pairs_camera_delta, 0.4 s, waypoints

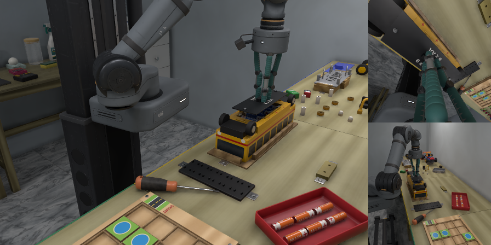R 242 -81 914, 0 91 42, 77 27 -58, 19. Base. Camera 461, 0 -91 -42

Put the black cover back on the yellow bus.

position x=+0 y=+17 z=+8 grip=-19
